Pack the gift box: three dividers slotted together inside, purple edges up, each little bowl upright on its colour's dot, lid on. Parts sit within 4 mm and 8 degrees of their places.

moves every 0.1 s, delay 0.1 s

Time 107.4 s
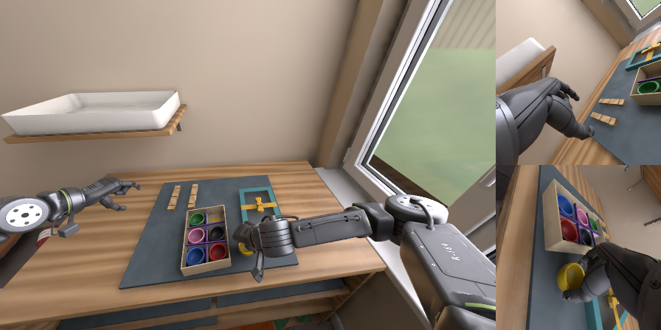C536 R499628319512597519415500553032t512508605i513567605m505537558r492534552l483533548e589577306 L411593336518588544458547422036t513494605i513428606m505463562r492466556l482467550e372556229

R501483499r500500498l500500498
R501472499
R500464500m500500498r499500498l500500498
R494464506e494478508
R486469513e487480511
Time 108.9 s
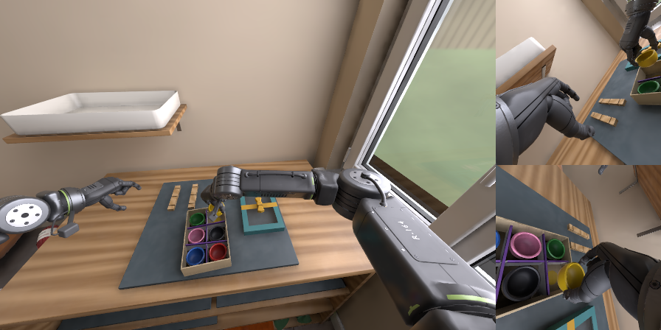C536 R471613345512597519415501553032t512508604i513568605m505538553r492535547l482535543e562567316 L411593336518588544458547422036t513494605i513428606m505463562r492466556l482467550e372556229

R498507502
R500506500
hold
R501502499
hold
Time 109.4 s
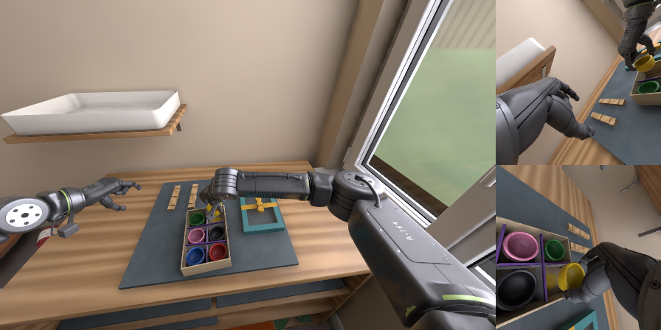C536 R470615346512597519415500553032t512508604i513568605m505538553r492535547l482535543e560569316 L411593336518588544458547423036t513494605i513428606m505463562r492466556l482467550e372556229

hold
hold
R501507500500501500500
R500515500
R500522500e496508499
R501524499e496509499
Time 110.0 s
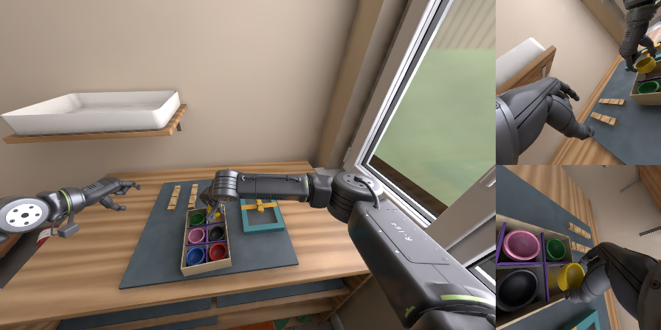C536 R470617346512597519416500554032t512508604i513568605m505538553r492535547l482535543e559570316 L411593336518588544458547423036t513494605i513428606m505463562r492466556l482467550e372556229

R501523499500500500500e498510498
R501521499
R501515499
R501509499
hold
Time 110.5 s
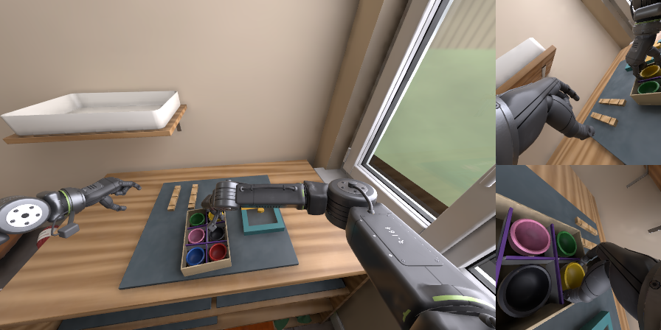C536 R470626346512597519416500554032t512508604i513568605m505538553r492535547l482535543e559574315 L411594336518588544458547423036t513494605i513428606m505463562r492466556l482467550e372556229

hold
hold
Rt501512499i501488499r500501500
Rt500504500i500496500r500501500
R501500499t500499500i500501500r500499500
Rt500499500i500501500r500499500
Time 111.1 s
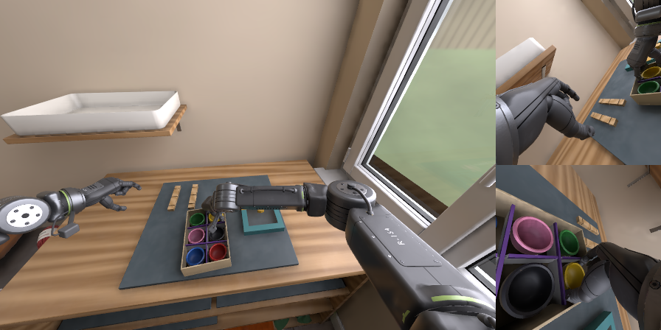C536 R470628346512597519416500554033t512508605i512568605m505538553r492536547l482535543e558575315 L411594336518588544458547423036t513494605i513428606m505463562r492466556l482467550e372556229

Rt500498500i500502500
R501500500i500502500
Rt500499500
Ri500502500
R501498499
R501493499i501503500
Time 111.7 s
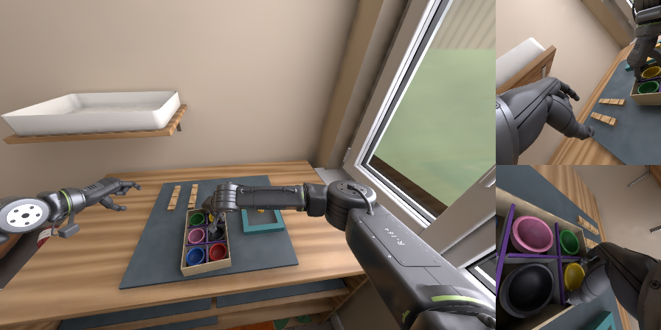C536 R470628347512597519416500554036t512505605i512570605m505538553r492535547l482535543e559575315 L411594336518588544458547423036t513494605i513428606m505463562r492466556l482467550e372556229

R501486499t500501500
R501478499m500499502r500500501l500500501
R501474499m500499503l500499503
R501474499m500500505r500499505
R500477499i499500500m500500505r500499504l501498505
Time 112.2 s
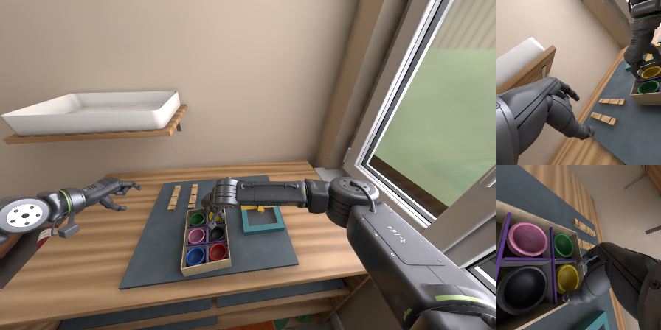C536 R470622346512597519416500554036t512506604i513572605m505537555r492535548l482535544e559572315 L411594336518588544458547423036t513494605i513428606m505463562r492466556l482467550e372556229

R500484499m500500505l500500503
Rt500501500m500499504r500500504
R501495499l500500501
Rm500500502r500500503l500500501
Rl501499502
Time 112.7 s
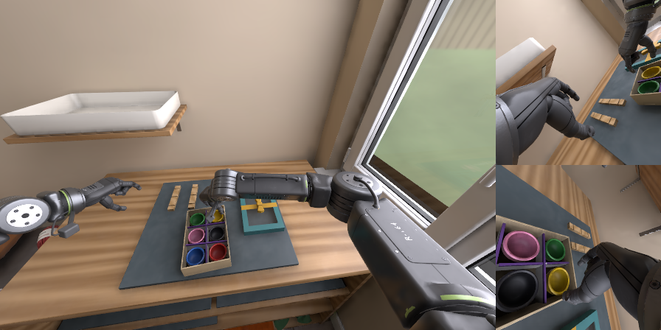C536 R470616346512597519416500554035t512506604i512572605m505536561r492534554l482534548e559569316 L411594336518588544458547423036t513494605i513428606m505463562r492466556l482467550e372556229

hold
hold
R502500497499497500500
R503500494498493501500
R504501490496488501500
R505502487495484502500
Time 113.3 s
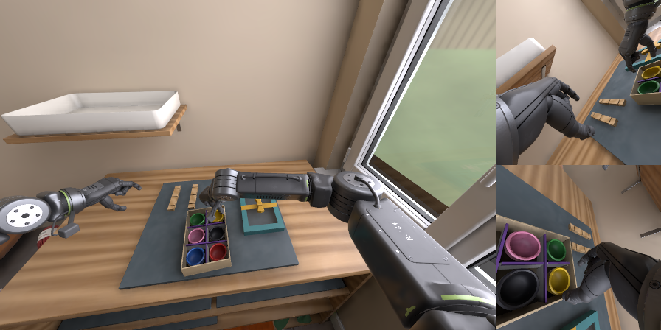C536 R470616346512598518414501551035t512507604i512572605m505537562r492534555l482533550e560569316 L411594336518588544458547423036t513494605i513428606m505463562r492466556l482467550e372556229

R506502485494481502500
R506503483493479502500e514499498
R506503483493479502500
R505502483493479502500
R506502483493479502500
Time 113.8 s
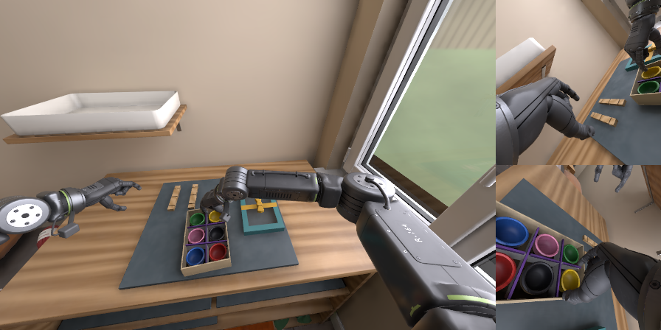C536 R472617340506599512404502527035t512507604i512572605m505537562r492534555l482533550e565570315 L411594336518588544458547423036t513494605i513428606m505463562r492466556l482467550e372556229

R506502483493479502500
R506503483493479502500
R505503483494479502500
R505503485494482502500
R504502488495485501500
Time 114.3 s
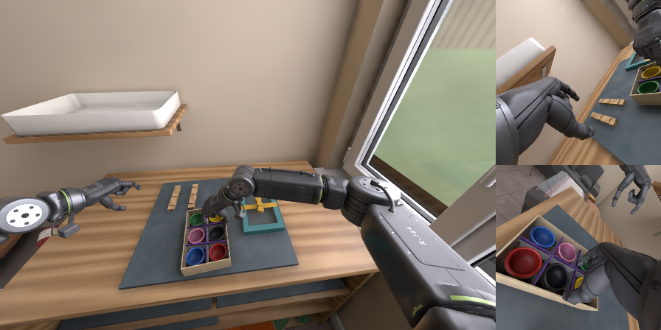C536 R473619333501600504400501498035t512507604i512572605m505537562r492534555l482533550e568572314 L411594336518588544458547423036t513494605i513428606m505463562r492466556l482467550e372556229

R503501492
R502500495499495500500
hold
R501499499500499500500
hold
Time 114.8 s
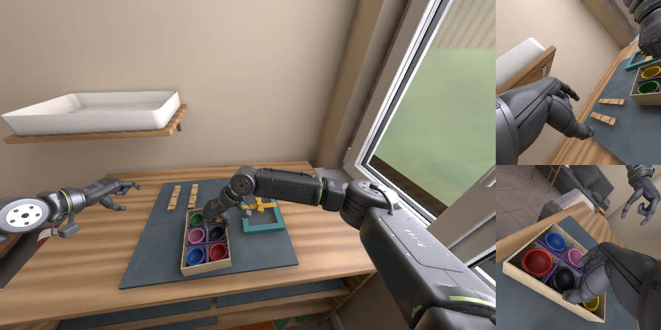C536 R474619330500600500401500484035t512507604i512572605m505537562r492534555l482533550e568574314 L411594336518588544458547423036t513494605i513428606m505463562r492466556l482467550e372556229

hold
R501500499
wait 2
Rt504502501i501502500m500500501
Rt526516499i502515497m500499513r500499506l500500501
Rt544536489i505528492m498524538r498505527l500499511
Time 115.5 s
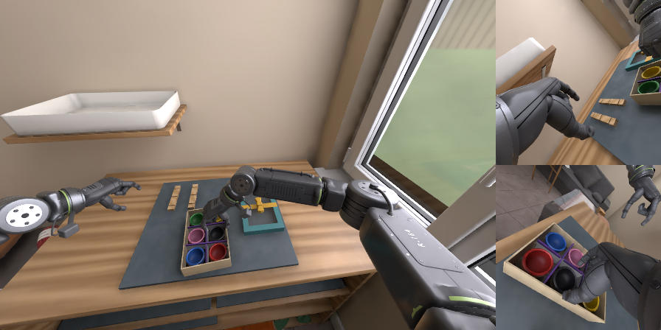C536 R474619330500600500401500484035t513507605i512573605m505537563r492534555l482533550e568574314 L411594336518588544458547423036t513494605i513428606m505463562r492466556l482467550e372556229

Rt543555473i506538483m498569537r494539545l494518534
Rt518562462i507530483m499586513r491581526l485553532
Rt494549467i506518487m501567489r493578504l481568510
Rm501530484r498550485l488552492
Rt492508496i500500501m500507494r500512492l496522488
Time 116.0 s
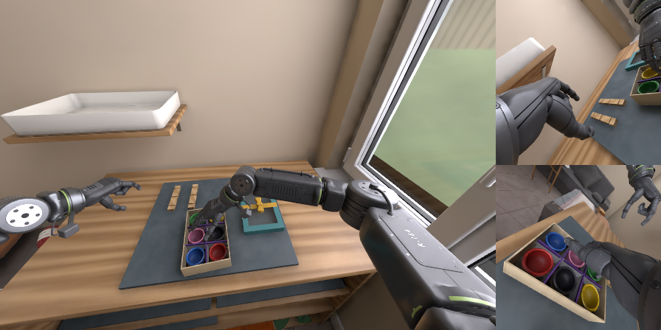C536 R474619330500600500401500484028t560575570i520614588m503616597r483601597l469577587e568574314 L411594336518588544458547423036t513494605i513428606m505463562r492466556l482467550e372556229

Rt496496504i495481514m499484510r500497503l500504497
Rt493483510i492454522m499443513r503463514l502486508
Rt484472509i494435517m501419486r507429498l509451508
Rt475463501i498442505m502433463r508428468l515436484
Rt476468494i500464498m502467460r506455458l512450469
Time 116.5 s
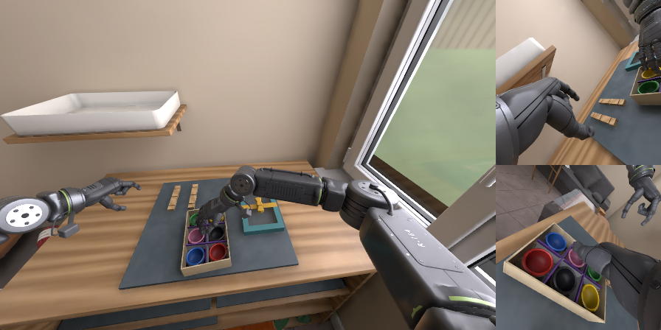C536 R474619330500600500401500484000t543570575i514577607m503569603r485578601l469582585e568574314 L411594336518588544458547423036t513494605i513428606m505463562r492466556l482467550e372556229

Rt483478494i501486497l508480468
Rt492491496i500496499l503498484
Rt497498498i500497499m500500498r500499494l501500494
R501503500t499500498r500500495l501500497
R501511500t499499499
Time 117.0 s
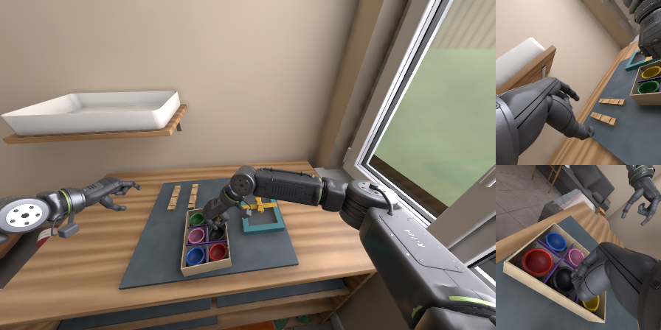C536 R474619330500600500401500484000t520538569i514541605m505536563r491533559l481533552e568574314 L411594336518588544458547423036t513494605i513428606m505463562r492466556l482467550e372556229

R500518501t498499499
R500522502
R500521504
R500517507
R499511508
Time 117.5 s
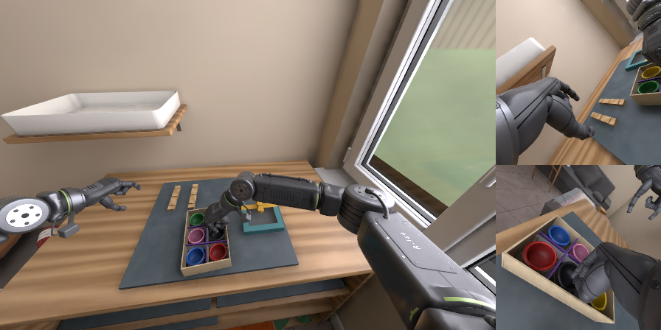C536 R474626331500600500401500484000t518537568i514540605m505537563r491534555l482533550e567577313 L411594336518588544458547422036t513494605i513428606m505463562r492466556l482467550e372556229

R499505508e494500501
R500501506
R500499504
R501499502
hold
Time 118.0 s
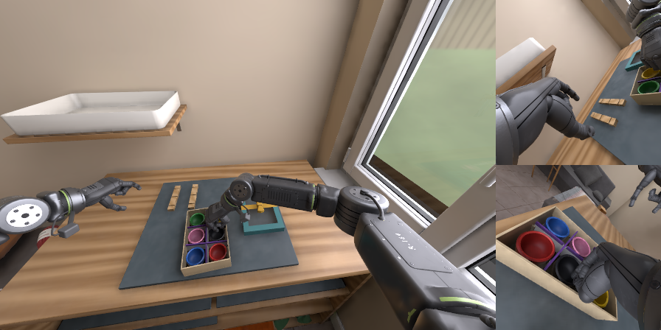C536 R474629334500600500401500484000t518537568i514540605m505537563r491534555l482533550e565578313 L411594336518588544458547423036t513494605i513428606m505463562r492466556l482467550e372556229

R501500501
hold
R501500498
R501499495i500499500
R502496491i500500501
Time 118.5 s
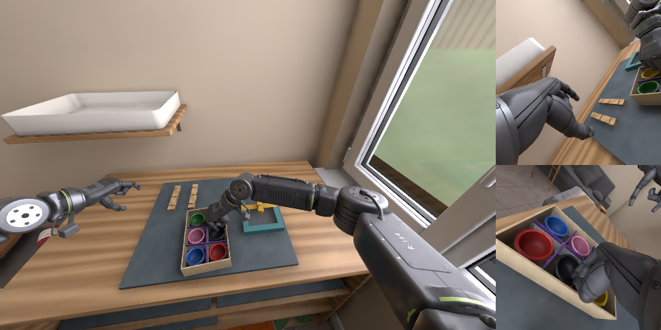C536 R473629334500600500401500484000t518537568i514540605m505537563r491534555l482533550e565578313 L411594336518588544458547423036t513494605i513428606m505463562r492466556l482467550e372556229

R503490489
R503484489
R502478493i500499500
R501477496i500500501
R501480498
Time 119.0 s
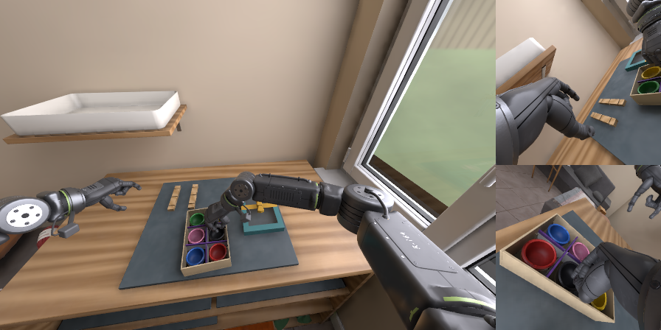C536 R474625331500600500401500484000t518537568i515540604m505537563r491534555l482533550e567576313 L411594336518588544458547423036t513494605i513428606m505463562r492466556l482467550e372556229

R501486499
hold
R501496499
hold
hold
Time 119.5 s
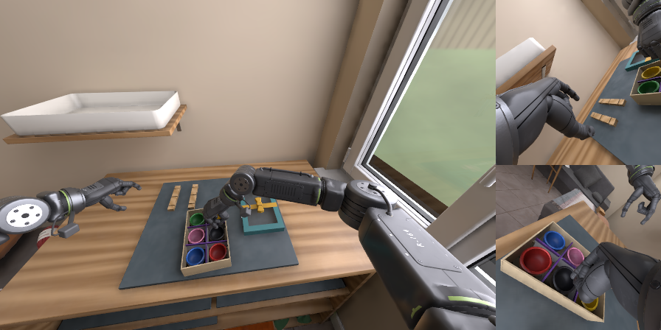C536 R474620331500600500401500484000t518537568i515539604m505537563r491534555l482533550e567574314 L411594336518588544458547422036t513494605i513428606m505463562r492466556l482467550e372556229

hold
R510499506504500501500
R520498513508500501500
R535497524514501502500e531494493
R546497532519501503500e540493489
R553497537522501503500
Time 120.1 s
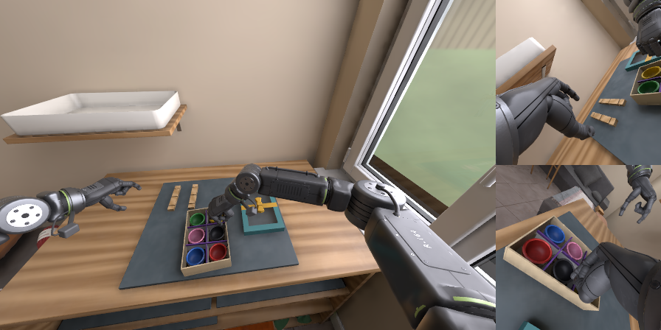C536 R479619335499600507401500484000t518537568i515539604m505537563r491534555l482533550e572573313 L411594336518588544458547423036t513494605i513428606m505463562r492466556l482467550e372556229

R556497539523501503500
R557497540524501503500
R556498539524501503500
R550498534521501502500
R541499528517500502500
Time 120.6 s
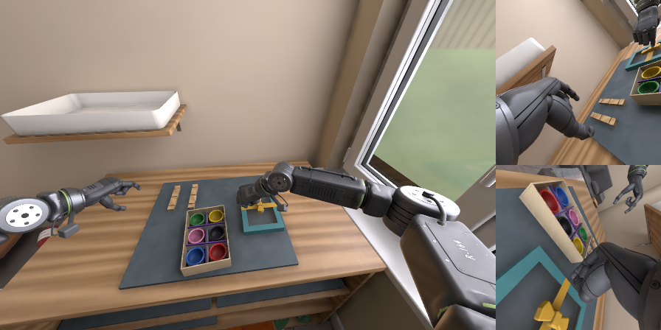C536 R500618352494592538401499486000t518537568i515539604m505537563r491534555l482533550e591572306 L411594336518588544458547423036t513494605i513428606m505463562r492466556l482467550e372556229

R526499518511500501500
R514499509
R506499503
hold
hold
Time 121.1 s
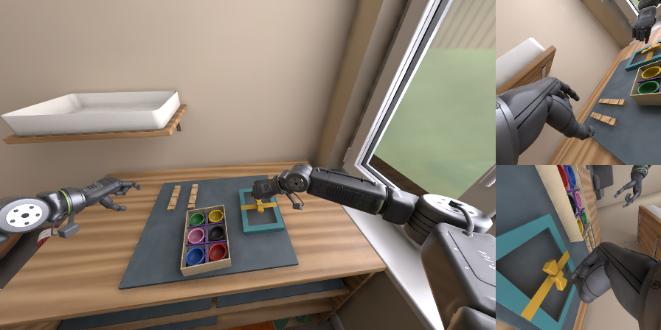C536 R511617360492585552401500486000t518537568i515539604m505537563r491534555l482533550e597573301 L411594336518588544458547422036t513494605i513428606m505463562r492466556l482467550e372556229

hold
Rt500501501i499504501
Rt499499515i498516504
Rt497484532i497533504
Rt496464535i497543500
Rt496455521i500537496
Rl501500500
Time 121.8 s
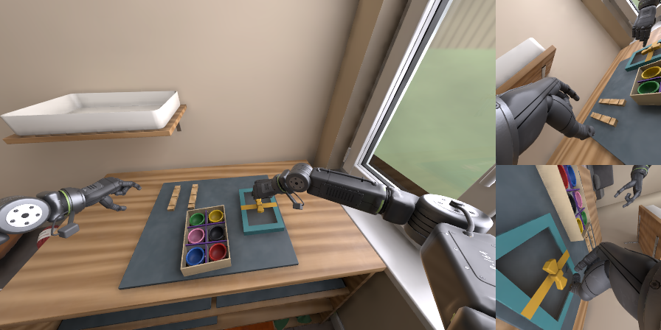C536 R511617360492585552401500486014t515525598i512566608m505537563r491534555l482533550e598573301 L411594336518588544458547423036t513494605i513428606m505463562r492466556l482467550e372556229

hold
Rt500493498
hold
Rt500498500
R501500499t500505501i500499500
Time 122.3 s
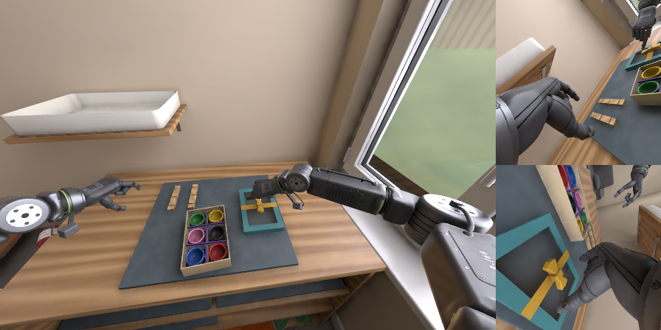C536 R511617360492585552401500486058t513490603i513585605m505537563r491534555l482533550e598573301 L411594336518588544458547422036t513494605i513428606m505463562r492466556l482467550e372556229

R501505500501500500500t500513501i500493500
R501511500t500516501i500489500
R501515500t500514500
R501516500t500513500i500491499
R501515500t500512500i500489500
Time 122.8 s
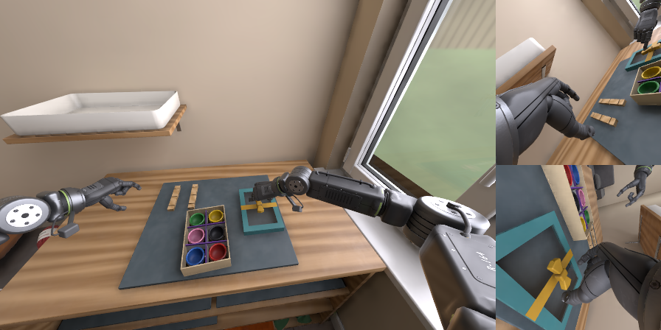C536 R511621361492585552401500486036t513506604i513574605m505537563r491534555l482533550e597574301 L411594336518588544458547422036t513494605i513428606m505463562r492466556l482467550e372556229

R501513499t500505500i500489500e498503501
R501512499t500502500i500495500
R501511499t500502500i500496500
R501508499
R501505499t500501500
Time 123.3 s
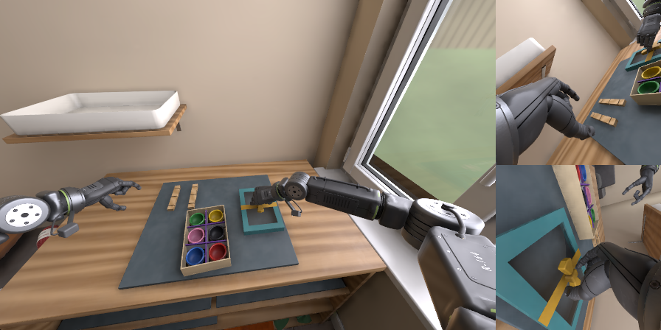C536 R511626361492585552401500486023t513515604i513563605m505537563r491534555l482533550e597576301 L411593336518588544458547422036t513494605i513428606m505463562r492466556l482467550e372556229

Rt500505499i500493499m500500498r500500499l500500499
Rt500499500i499500500m500500499r500500501l500501500
Rt500505499i500495499r501500500l500500499
Rt500500501i500503500m500500501r500500501l500500501
Ri500502500
hold
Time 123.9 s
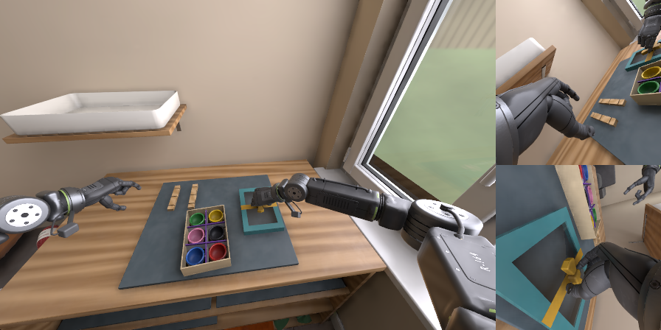C536 R511627361492585552401500486017t513518604i513559605m505536562r492534555l482533550e597576301 L411593336518588544458547422036t513494605i513428606m505463562r492466556l482467550e372556229

R500500499t500504500i500497500
Rt500506500
R499500499
Rt500505500i500496500
Rt500504500
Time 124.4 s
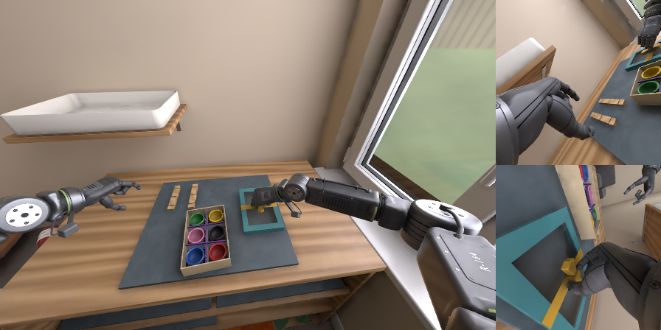C536 R511627361492585552401500486012t513523605i513558605m505536562r491534556l482533551e597576301 L411593336518588544458547422036t513494605i513428606m505463562r492466556l482467550e372556229

Rt500504500i500497501
Rt500502499i500499500
Rt500506498i500495498m500500499r500500499l501500499
Rt501510497i501490497m500500497r500500497l501500498
Rt501512497i501489497
R501497499m500500497l501500498
R501493499m500500497r500500498l501500498
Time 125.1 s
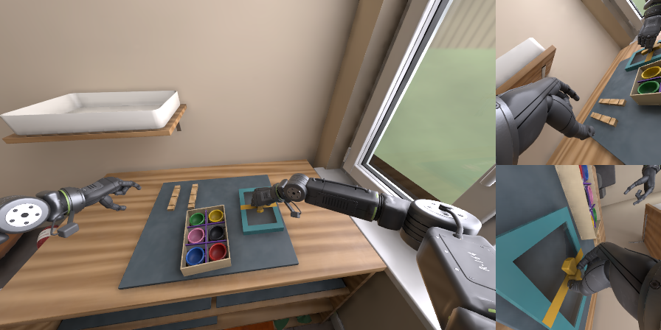C536 R511627361492585552401500486008t513526604i513556605m505537560r491534554l482533549e596576301 L411593336518588544458547422036t513494605i513428606m505463562r492466556l482467550e372556229

R501486499i502489497r500500498
R500477499m500500497r500500498l500500498
R500469499
R500463499m500500498r500500498l500500498
R498461497m500500498r500500498
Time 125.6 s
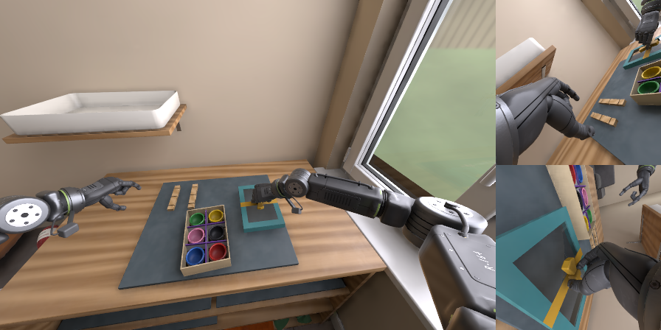C536 R511621361492585553401500486008t513526604i514556605m505537556r492533551l482533546e597574301 L411593336518588544458547423036t513494605i513428606m505463562r492466556l482467550e372556229

R490463491
R481469485m500501498r500501498l500501498
R470478477501499500500e488490510
R462486472500498500500e482494513
R456493467500497500500e479499514
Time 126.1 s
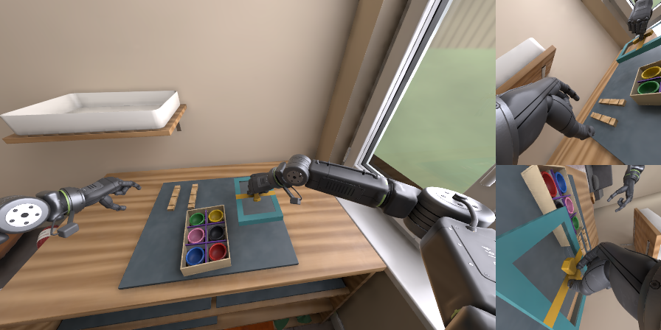C536 R506608357492585553401500485008t513526604i514556605m505537553r492534548l482534544e596569303 L411593336518588544458547423036t513494605i513428606m505463562r492466556l482467550e372556229

R453497465500497501500e473501516
R453498464500497501500r500501499l500501499e470503516
R452499464500497501500
R453499464
R453499465500498500500
